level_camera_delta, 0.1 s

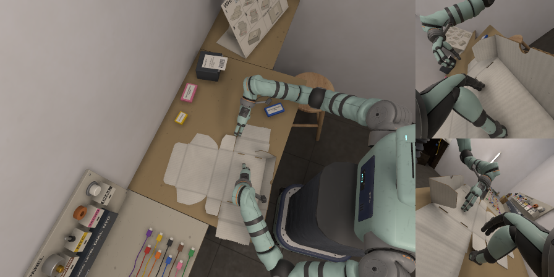R 65 1082 468, -10 97 -21, -45 -24 -86, 46, tips 13 9 105, 18 67 105, 4 68 105. L 75 1144 264, 0 100 3, -8 3 -100, 81, tips 13 10 102, 17 -88 105, 4 -89 105. Base. Camera 1977, -7 93 37, 100 8 0

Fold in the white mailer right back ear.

R469519498493505505495t500503500i500499500m500498500 L500510500498500499491t499495501i500499499m500501501 B500500500
